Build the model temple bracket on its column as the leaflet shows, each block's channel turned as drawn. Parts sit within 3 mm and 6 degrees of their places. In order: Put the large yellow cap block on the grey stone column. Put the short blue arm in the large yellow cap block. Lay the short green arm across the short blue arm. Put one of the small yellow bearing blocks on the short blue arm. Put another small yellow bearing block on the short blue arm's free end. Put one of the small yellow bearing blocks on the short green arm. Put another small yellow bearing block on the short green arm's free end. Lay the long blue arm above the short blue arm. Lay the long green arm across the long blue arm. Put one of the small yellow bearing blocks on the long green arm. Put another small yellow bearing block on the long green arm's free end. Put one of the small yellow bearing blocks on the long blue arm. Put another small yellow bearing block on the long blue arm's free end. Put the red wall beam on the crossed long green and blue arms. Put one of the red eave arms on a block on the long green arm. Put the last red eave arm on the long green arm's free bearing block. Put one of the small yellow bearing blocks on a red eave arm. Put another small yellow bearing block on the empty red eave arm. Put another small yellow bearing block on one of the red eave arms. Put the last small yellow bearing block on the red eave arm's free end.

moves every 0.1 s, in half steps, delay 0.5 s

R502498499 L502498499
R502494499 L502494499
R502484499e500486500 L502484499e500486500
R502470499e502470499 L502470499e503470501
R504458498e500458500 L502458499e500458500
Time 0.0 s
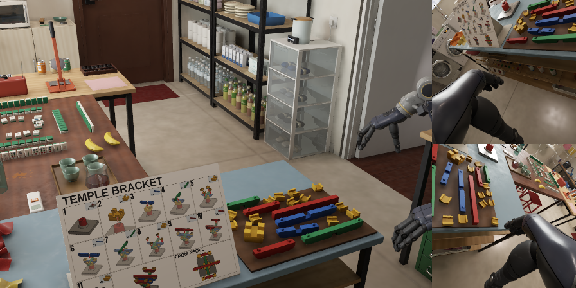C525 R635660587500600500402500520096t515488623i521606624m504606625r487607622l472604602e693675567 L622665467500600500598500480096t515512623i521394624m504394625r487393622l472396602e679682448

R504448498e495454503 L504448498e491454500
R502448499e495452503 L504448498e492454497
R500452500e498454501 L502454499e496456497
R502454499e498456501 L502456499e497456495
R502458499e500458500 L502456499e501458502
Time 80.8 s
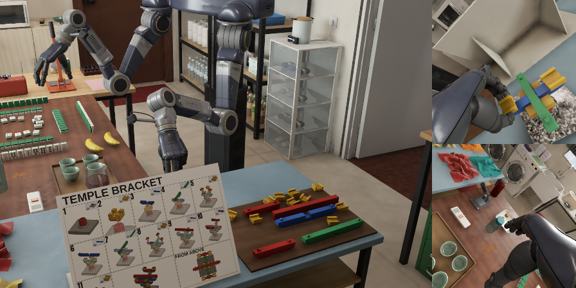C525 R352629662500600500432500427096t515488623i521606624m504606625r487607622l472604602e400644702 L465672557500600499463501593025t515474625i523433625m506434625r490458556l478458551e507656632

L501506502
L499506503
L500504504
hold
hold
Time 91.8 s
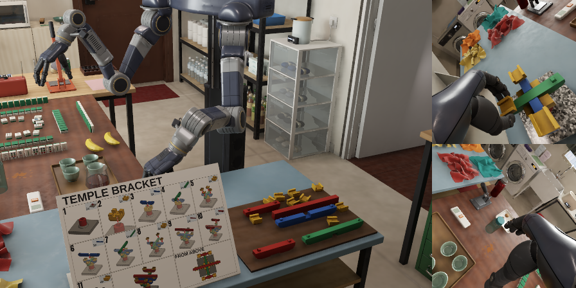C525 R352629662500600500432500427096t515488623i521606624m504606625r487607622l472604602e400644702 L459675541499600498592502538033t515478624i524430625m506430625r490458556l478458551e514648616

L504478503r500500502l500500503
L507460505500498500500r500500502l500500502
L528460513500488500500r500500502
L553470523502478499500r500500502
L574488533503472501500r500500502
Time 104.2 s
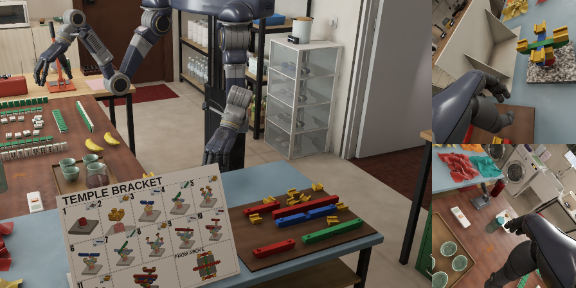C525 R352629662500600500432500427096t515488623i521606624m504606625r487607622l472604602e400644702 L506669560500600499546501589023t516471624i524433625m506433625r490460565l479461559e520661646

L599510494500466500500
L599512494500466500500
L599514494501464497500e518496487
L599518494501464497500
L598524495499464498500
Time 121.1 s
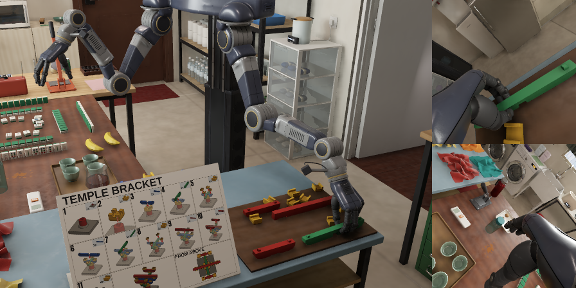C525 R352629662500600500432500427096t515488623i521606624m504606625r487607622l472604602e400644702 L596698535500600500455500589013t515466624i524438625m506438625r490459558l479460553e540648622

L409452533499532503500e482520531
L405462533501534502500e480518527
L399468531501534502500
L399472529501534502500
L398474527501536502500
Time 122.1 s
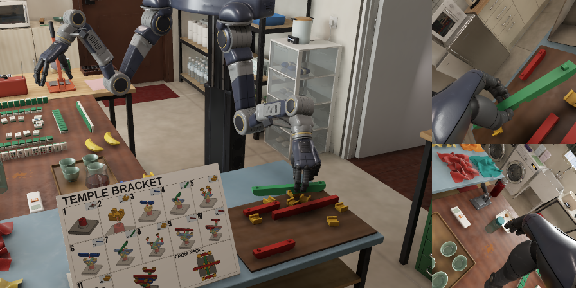C525 R352629662500600500432501427096t515488623i521606624m504606625r487607622l472604602e400644702 L557670547500600499498501600013t515466624i524438625m506438625r490457556l478459551e530657635

L396474510501536502500
L397474508501536502500
L395474504498534501500
L396474501498534501500
L395474500501534502500
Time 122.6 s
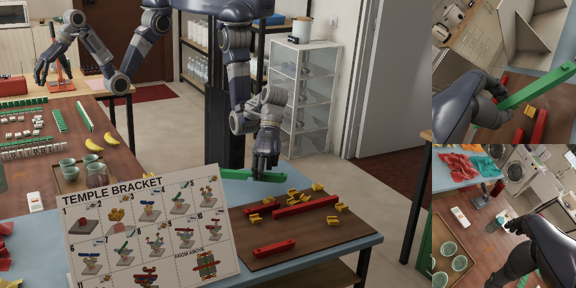C525 R352629662500600500432500427096t515488623i521606624m504606625r487607622l472604602e400644702 L528664552499600499531501595013t515466624i524438625m506438625r490457556l478459551e526658636

L396476497501534502500e493480454
L397478494498534501500
L397480490498534501500
L396486488499534503500
L403500487499532503500
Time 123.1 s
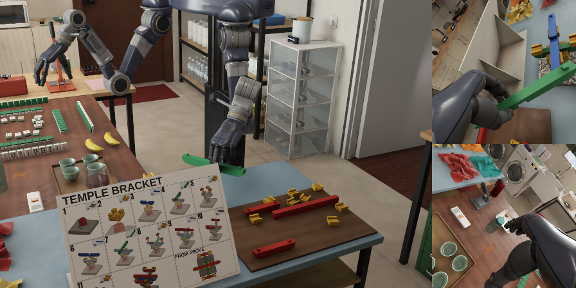C525 R352629662500600500432500427096t515488623i521606624m504606625r487607622l472604602e400644702 L499657552499600499560501580013t515466624i524438625m506438625r490457556l478459551e523655628

L412514487498528501500
L435530489498522501500
L459542493499514503500
L480542496499506503500
L494534501498502501500
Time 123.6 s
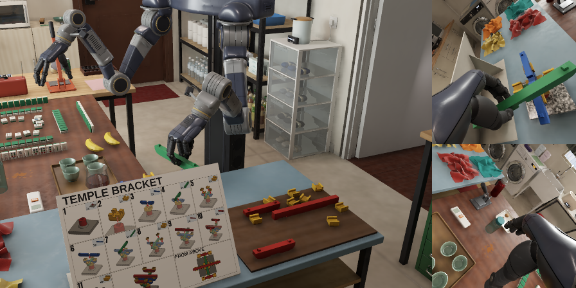C525 R352629662500600500432500427096t515488623i521606624m504606625r487607622l472604602e400644702 L470653549498600500583501556013t515466624i524438625m506438625r490457556l478459551e518648616

L501518502
hold
hold
hold
hold
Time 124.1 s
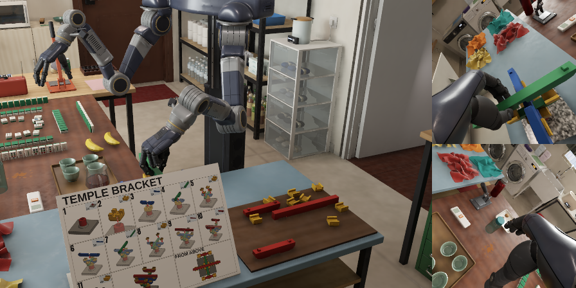C525 R352629662500600500432500427096t515488623i521606624m504606625r487607622l472604602e400644702 L457662546498600500590502543013t515466624i524438625m506438625r490457556l478459551e515648615

hold
L504498503
hold
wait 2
L503500501506504508500
L504502500510506515500
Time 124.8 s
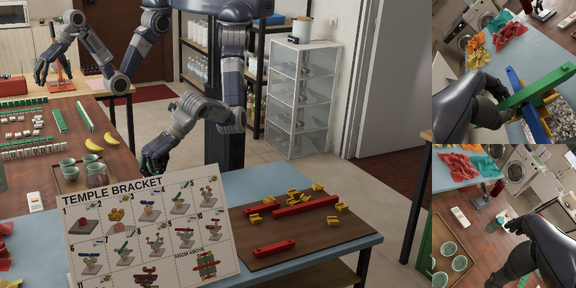C525 R352629662500600500432501427096t515488623i521606624m504606625r487607622l472604602e400644702 L457664546498600499590502543013t515466624i524438625m506438625r490457556l478459551e515648615

L505506502504504518500
L506510504497502517500
L504510503
L499512503497500504500
L496510502
L498508501
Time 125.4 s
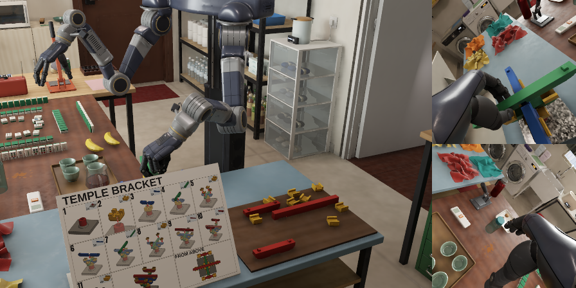C525 R352629662500600500432501427096t515488623i521606624m504606625r487607622l472604602e400644702 L457665546491600503591507541013t515466624i524438625m506438625r490457556l478459551e516649616

L502504504
hold
L504500503
L502500499
L500502500
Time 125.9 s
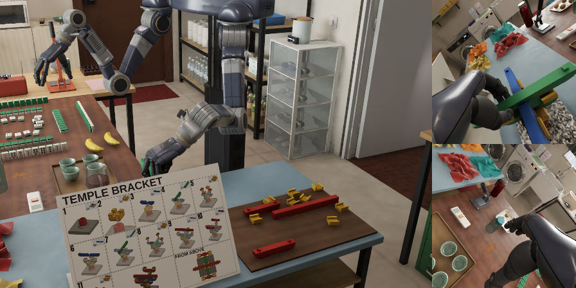C525 R352629662500600500432500427096t515488623i521606624m504606625r487607622l472604602e400644702 L457668546484599501591514540013t515466624i524438625m506438625r490457556l478459551e516651619

L501502502
L504502505502500499500
L506500504505500496500
L502502504506500490500
L496502502506500486500
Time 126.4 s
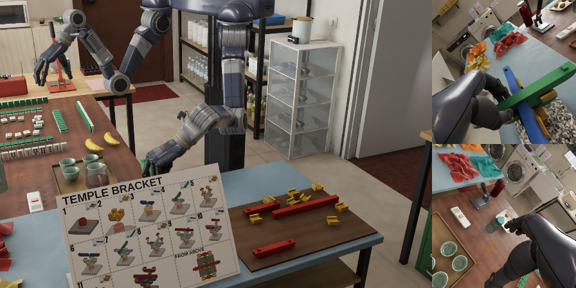C525 R352629662500600500432500427096t515488623i521606624m504606625r487607622l472604602e400644702 L457669546485599501591514540013t515466624i524438625m506438625r490457556l478459551e516651619

L496504500505500487500
L496504500503500492500
L498502501502500495500
hold
hold
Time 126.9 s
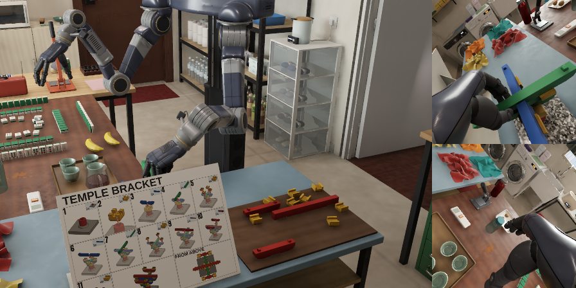C525 R352629662500600500432500427096t515488623i521606624m504606625r487607622l472604602e400644702 L458670546489599505591508540013t515466624i524438625m506438625r490457556l478459551e515649617

hold
hold
hold
L499500503
hold
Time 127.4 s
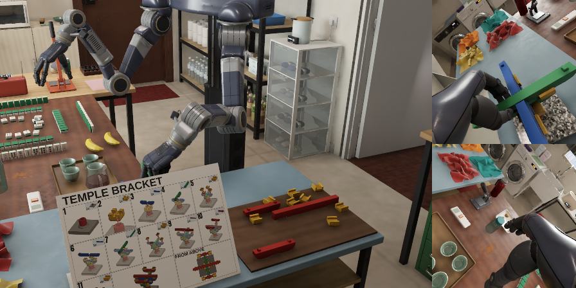C525 R352629662500600500432500427096t515488623i521606624m504606625r487607622l472604602e400644702 L457671546496600507591501540013t515466624i524438625m506438624r490457556l478459551e515648615

hold
hold
Lt500493498i500504499m500503499
Lt499500500i500501500m500501500
Lt500501500i500498500m500499500
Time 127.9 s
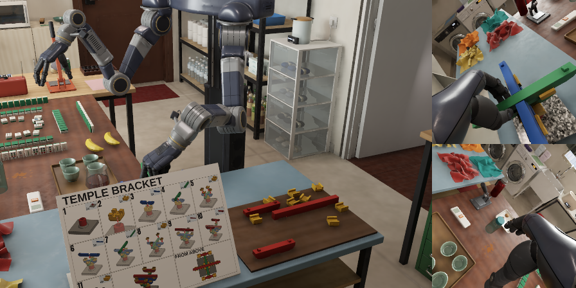C525 R352629662500600500432500427096t515488623i521606624m504606625r487607622l472604602e400644702 L457671546496600507591501540013t515466624i524438625m506438624r490457556l478459551e515648615

Lt500502500i500497500m500497500
Lt500503500i500496500m500495500
Lt500504500m500495500
Lt500503500
Lt500503500r500501501l500500501
Li500499500m500500501r500502504l500500503
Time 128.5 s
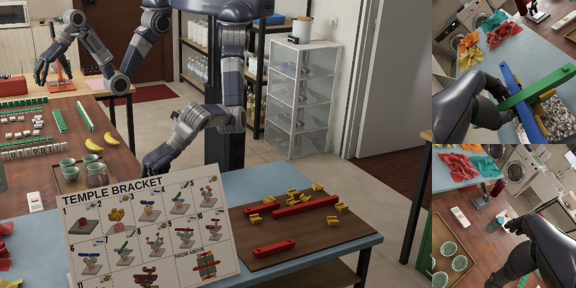C525 R352629662500600500432500427096t515488623i521606624m504606625r487607622l472604602e400644702 L457671546496600507591501540016t515469625i524437625m506438624r490457556l478459551e515648615

Ll500501503
Li500499500r500501506l501502505
Ll500501503
L502488504r500500504l500500503
L504468503r500500502l500500502
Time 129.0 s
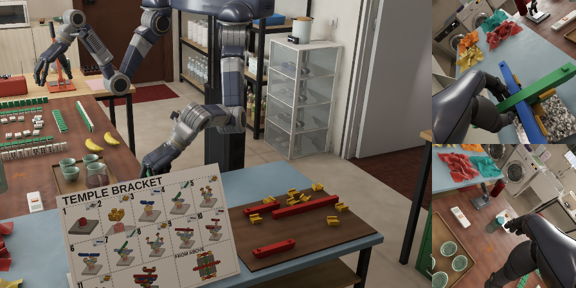C525 R352629662500600500432501427096t515488623i521606624m504606625r487607622l472604602e400644702 L457671546496600507591501540025t515473624i524434625m506432624r490457556l478459551e515648615

L519458506r500500502
L545464516500496500500l501500501
L569480524498494501500r500501501l501500501
L589500528497494499500r500501501
L598514533499494498500
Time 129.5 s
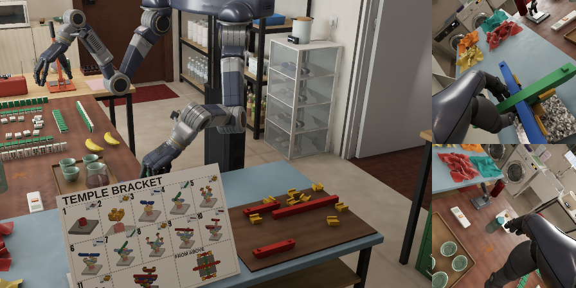C525 R352629662500600500432500427096t515488623i521606624m504606625r487607622l472604602e400644702 L457668546496600507591501540026t515474624i524433625m506433625r490459564l478460558e515647614

L601522533499492498500
L600528532499492498500t500506500i500494500m500493500
L598530533499494498500
L598530533498494496500t500505500m500495500
L600530532498492496500
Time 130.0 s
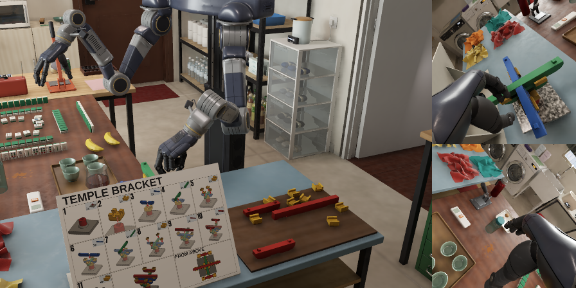C525 R352629662500600500432501427096t515488623i521606624m504606625r487607622l472604602e400644702 L474664551496600505590502544026t515474624i524432625m506433625r490460566l479460559e521653623

L600530532499492498500
L597530531499494498500
L597530531498494496500
L598532533498492496500
L595536532499492498500
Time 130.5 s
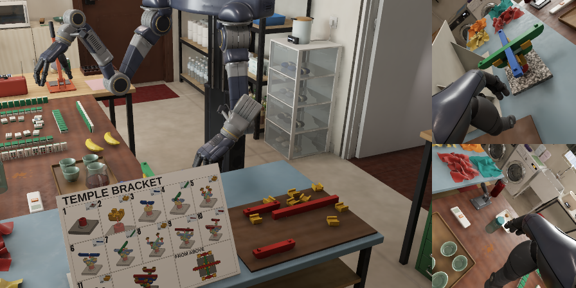C525 R352629662500600500432501427096t515488623i521606624m504606625r487607622l472604602e400644702 L501672560497600503586501551038t515479624i524427625m506426625r490460566l479460559e525658637

L587538529499494498500e511502514
L577538525499494498500
L561538521
L543536515501496497500
L527532509
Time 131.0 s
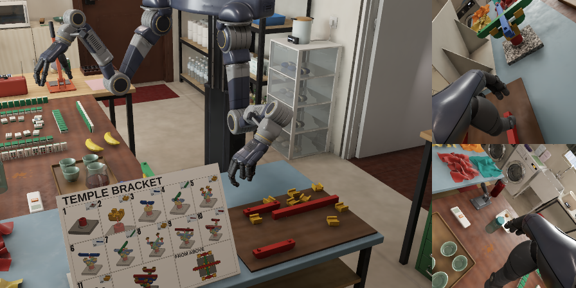C525 R352629662500600500432500427096t515488623i521606624m504606625r487607622l472604602e400644702 L528681569498600501582501557039t515480624i524427625m506426625r490460566l479460559e526660645

L512522506
L504508503
hold
hold
hold
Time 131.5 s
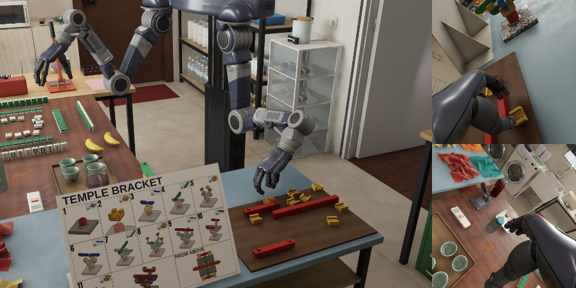C525 R352629662500600500432500427096t515488623i521606624m504606625r487607622l472604602e400644702 L545692574499600501580500561039t515480624i524427625m506426625r490460566l479460559e527661647

L502508504497500499500
L502518504
L501524502
L501524502
L501520502
L501516502
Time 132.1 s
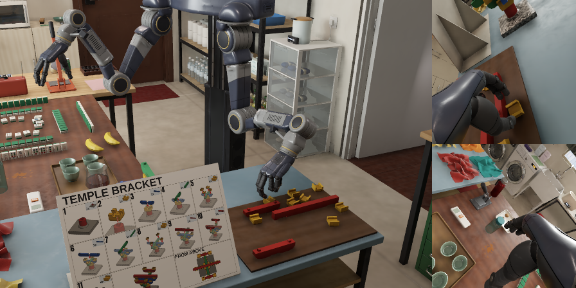C525 R352629662500600500432500427096t515488623i521606624m504606625r487607622l472604602e400644702 L546694574500600500580500561039t515480624i524427625m506426625r490460566l479460559e527661647

L501512502
L501508502
hold
hold
Lt500494500i500504500m500504500
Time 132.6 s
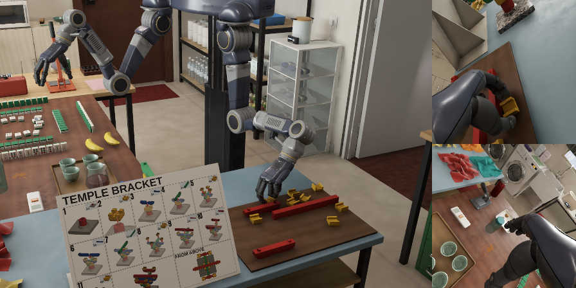C525 R352629662500600500432500427096t515488623i521606624m504606625r487607622l472604602e400644702 L546700574500600500579500561039t515480624i524427625m506426625r490460566l479460559e526661648

Lt500493500i500505500m500505500
Li500505500m500505500
Lt500495500i500505500m500505500
Lt501500500i500502500m500505500
Lt501496499m500501500
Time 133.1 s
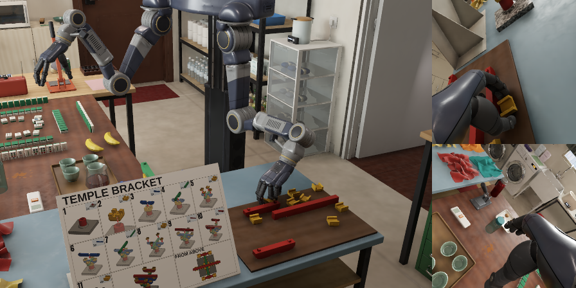C525 R352629662500600500432500427096t515488623i521606624m504606625r487607622l472604602e400644702 L546702574500600500579500561034t515477625i524429625m506428625r490460566l479460559e526661648

Lt501489497i499504499m500503498r500499498l500500499
Lt501482495i499506498m499505497r500500497l500500497
Li499507498m499507497r500500497
Li499508498m500508498r500500497l501499498
Lr500500497l501499498
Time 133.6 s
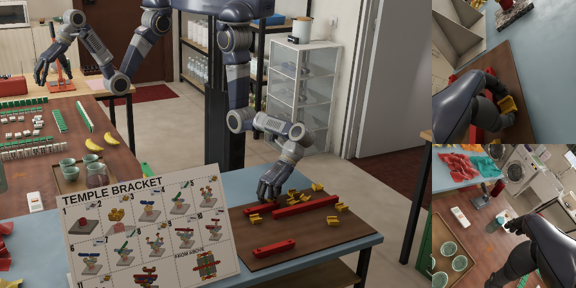C525 R352629662500600500432500427096t515488623i521606624m504606625r487607622l472604602e400644702 L546702574500600500579500561028t515475625i524432626m507433626r490460566l479460559e526661648

Lr500500497l501499498
Lr500500497l500500498
L499496503
L496480500r500499497l500500498
L489464496500496500500
